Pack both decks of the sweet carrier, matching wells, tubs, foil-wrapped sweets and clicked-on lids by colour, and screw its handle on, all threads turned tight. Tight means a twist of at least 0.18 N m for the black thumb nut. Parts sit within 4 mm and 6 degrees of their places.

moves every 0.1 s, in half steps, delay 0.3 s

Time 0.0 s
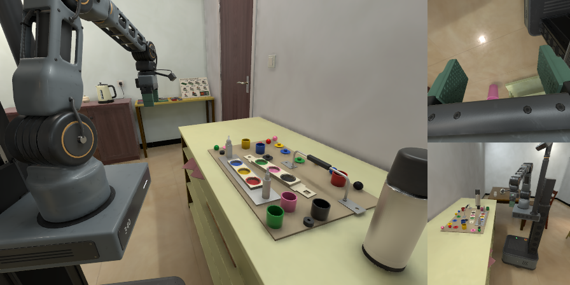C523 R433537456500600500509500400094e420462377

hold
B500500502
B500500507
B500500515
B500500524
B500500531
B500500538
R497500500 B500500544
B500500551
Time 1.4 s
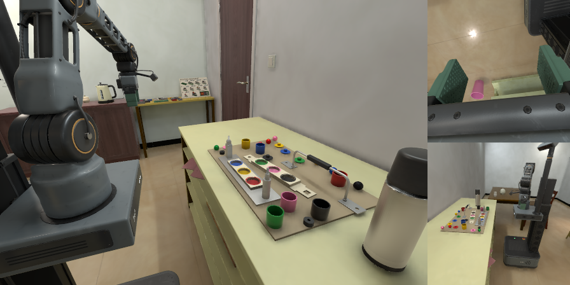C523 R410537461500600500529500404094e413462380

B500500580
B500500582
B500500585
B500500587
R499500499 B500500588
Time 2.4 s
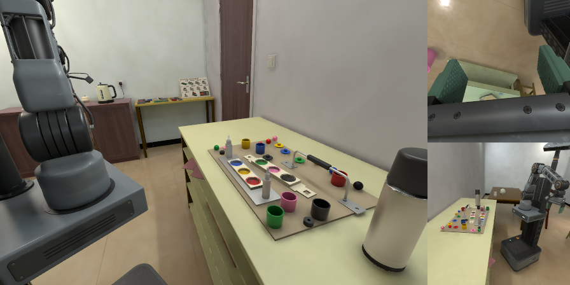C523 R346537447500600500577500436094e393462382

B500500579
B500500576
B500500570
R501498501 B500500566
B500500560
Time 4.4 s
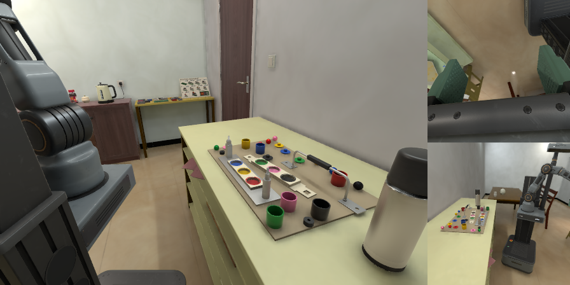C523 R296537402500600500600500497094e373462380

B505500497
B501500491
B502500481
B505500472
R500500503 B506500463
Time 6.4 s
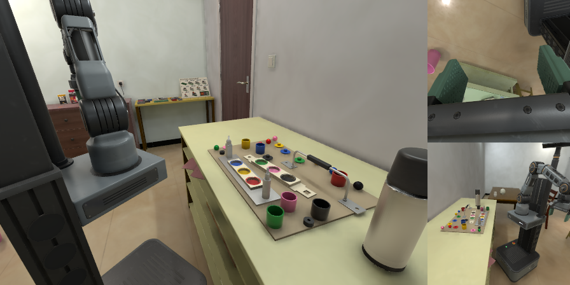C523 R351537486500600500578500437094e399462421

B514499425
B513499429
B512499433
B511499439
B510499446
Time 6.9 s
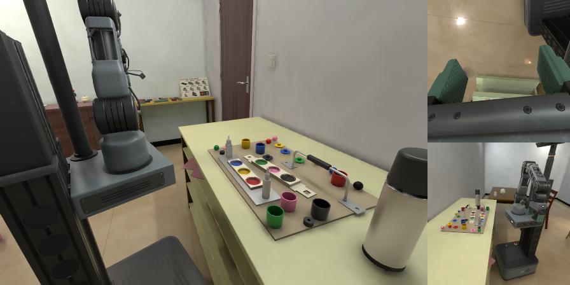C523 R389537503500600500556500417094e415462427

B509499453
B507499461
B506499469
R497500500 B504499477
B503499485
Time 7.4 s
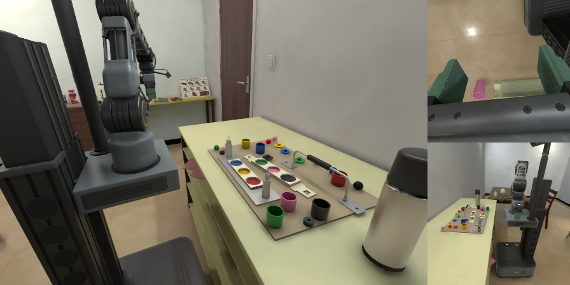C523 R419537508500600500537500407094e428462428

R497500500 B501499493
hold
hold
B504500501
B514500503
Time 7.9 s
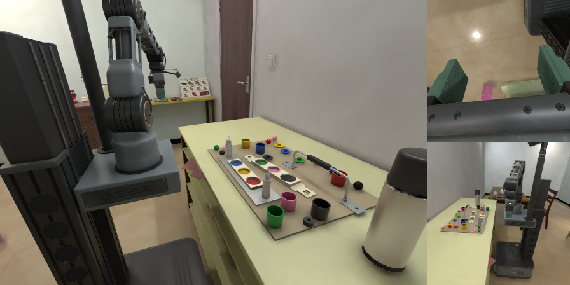C523 R429537508500600500530500404094e432462428

B525500507
B527500510
B518500510
hold
hold
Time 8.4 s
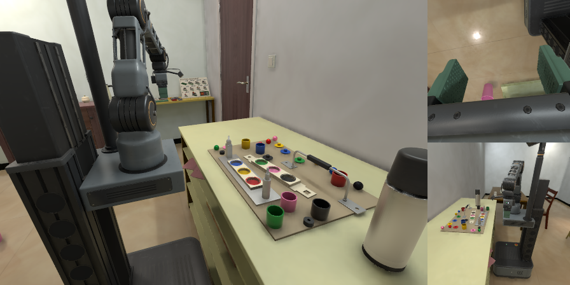C523 R433537510500600500530500404094e437462430

hold
hold
hold
hold
hold
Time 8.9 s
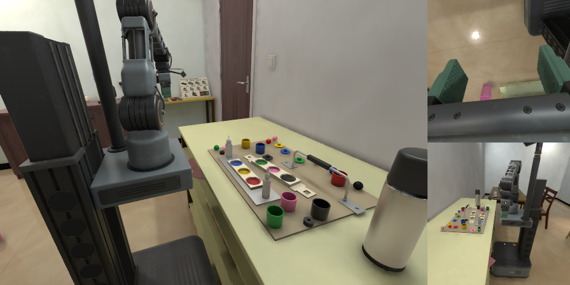C523 R435537511500600500532500405094e441462431

hold
hold
R515494495500500500466
R535490489
R570492478
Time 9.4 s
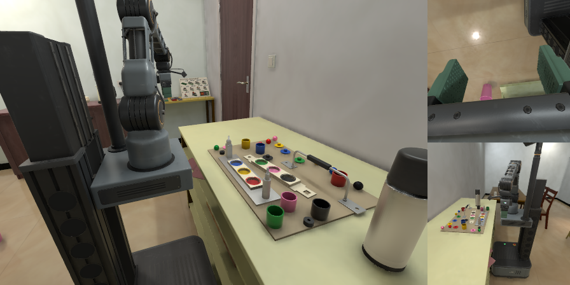C523 R436537511500600500531500405094e441462431

R600498470
R618500463
R622500461
R623498462
R623500462
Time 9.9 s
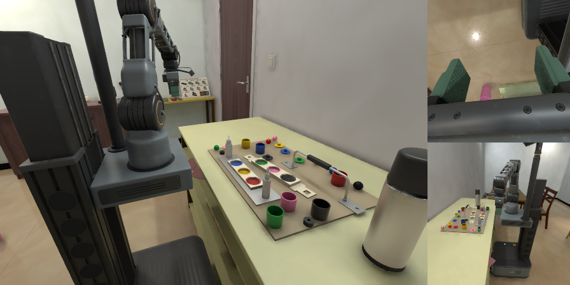C523 R449536507499600500531501405083e444460427

R625500461
R625500461
R626500462499500499500
R626500462
R625500461
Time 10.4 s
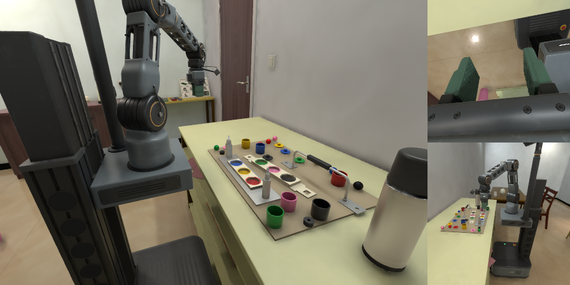C523 R481536497499600501531501405060e451460423

R625502461
R625508461
R623518462
R618534465
R611552467
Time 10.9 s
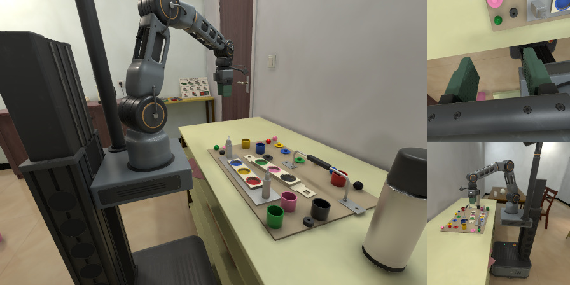C523 R513536487499600500531500405060e462462425

R597576470
R581594475
R562610481
R545620487
R528618494
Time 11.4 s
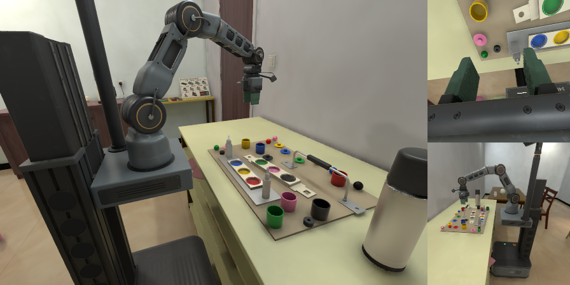C523 R543546478499600500531500405060e479471430

R514606497
R504580498
R501554499500500500500
R500526500
hold
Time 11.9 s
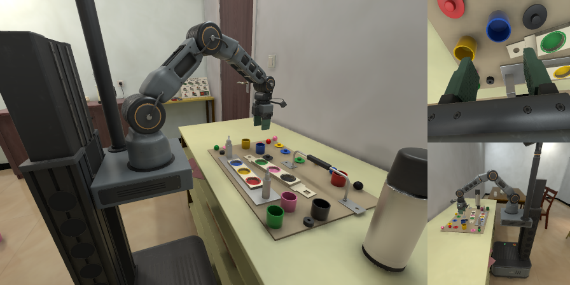C523 R554575475499600500531500405060e492483435

hold
hold
hold
R501520501
R500540503501500499500
R500552503
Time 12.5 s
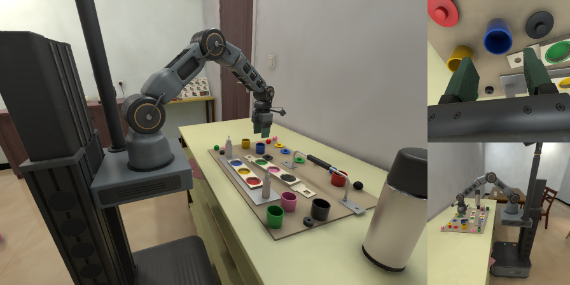C523 R554583475499600500531500405060e495487436

R500548500
R500546500
R500540500
R500530500
R500520500500500500497
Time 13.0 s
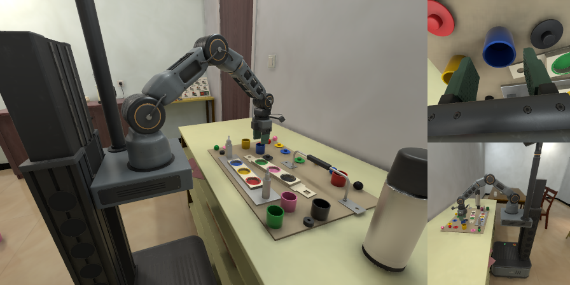C523 R554592475500600500531500405060e497491438

R500512500
R500506500
hold
R500500500500500500497
hold
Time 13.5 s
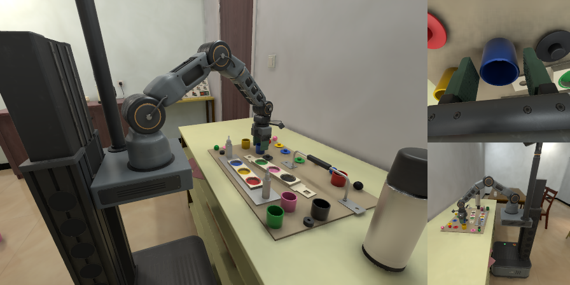C523 R554599475500600500531500405060e499495440

R500500500500500500497
hold
R500500500500500500497
hold
R500500500500500500497
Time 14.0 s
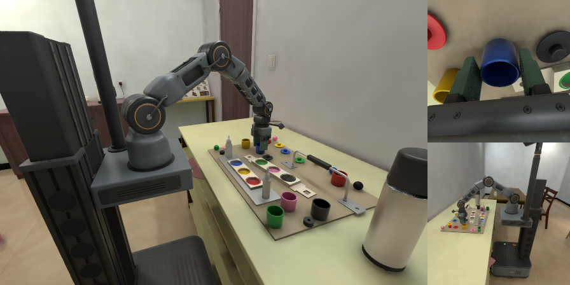C523 R554599475500600500531500405051e500495440

hold
R500500500500500500497
hold
hold
hold
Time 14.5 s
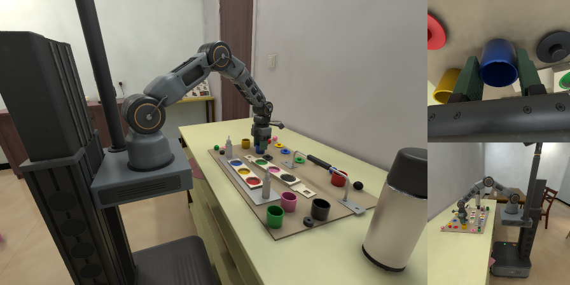C523 R554599475500600500531500405045e500495440

R499484499
R497466494
R484448482
R466442466
R446450446
R433468431
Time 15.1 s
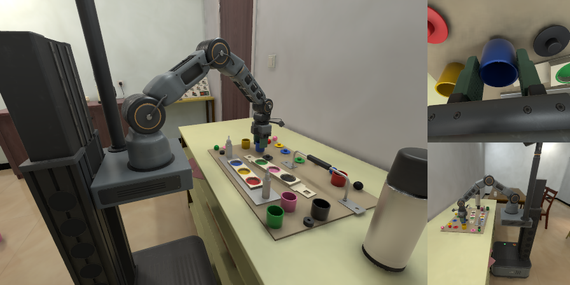C523 R553595474500600500531500405045e498493439

R424484423
R423494419
R421502420
R424508423
R436516434
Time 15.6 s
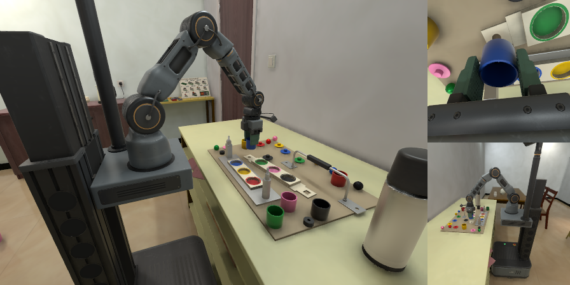C523 R537586458500600500531500405045e488477430

R452524449
R472530471
R488530489
R497518497
R500506500
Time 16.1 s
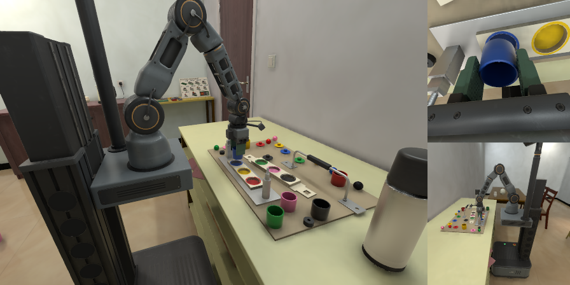C523 R521590441500600500531500405045e480469422

hold
hold
hold
R500502500
R501506499
R501508499
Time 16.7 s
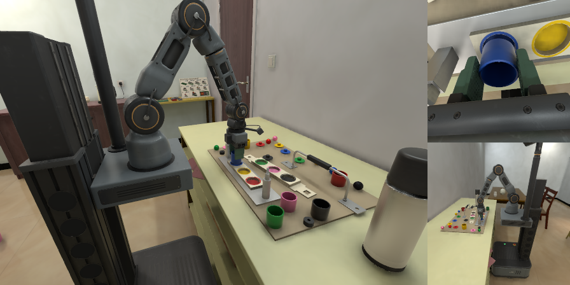C523 R520593441500600500531500405045e482470422

R500510500
R500510500
R500510500
R500510500
R500512500500500500510
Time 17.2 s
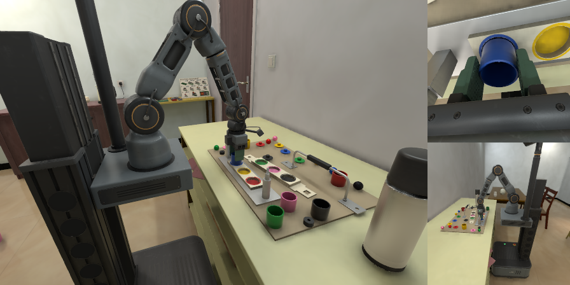C523 R520595441500600500531500405045e484471423

hold
hold
hold
hold
hold
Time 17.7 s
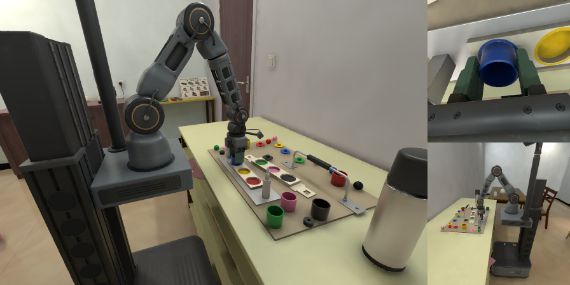C523 R520598441500600500531500405045e486473424

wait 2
R500484500
R500468500500500500505
R504454501
R513450510
R535454530
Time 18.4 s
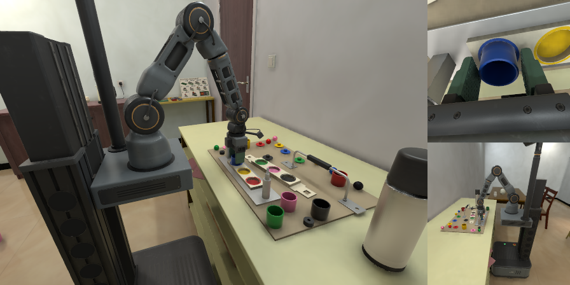C523 R520596441500600500531500405055e485472423

R552462552
R553472578
R542482598
R526492610
R516498614
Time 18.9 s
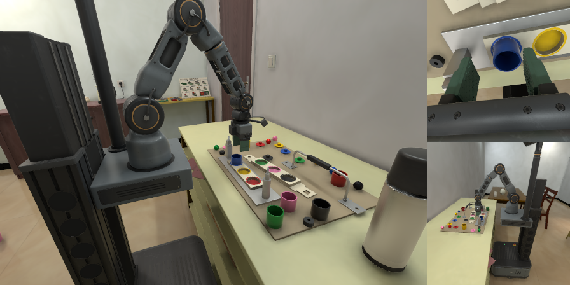C523 R527585446500600500531500405060e480469422

R515504616
R519508611
R520516598
R521524580
R514530549
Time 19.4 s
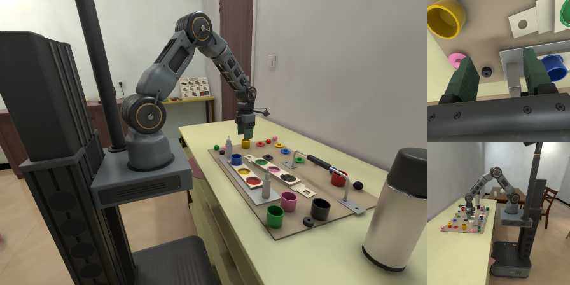C523 R534582475500600500531500405060e484477436

R508530521
R502518504
hold
hold
hold
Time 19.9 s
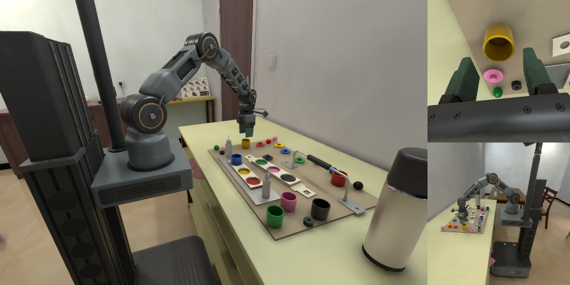C523 R538588492500600500531500405060e489488446

R501518499
R501534499
R500542500
R500536500
R499528499
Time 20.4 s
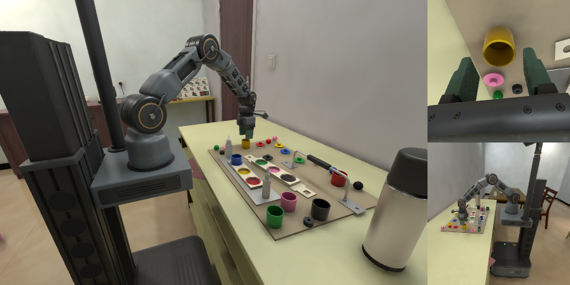C523 R538591492500600500531500405060e489489446

R500518500501500499497
R500510500
R500506500500500500500
hold
R500500500500500500497
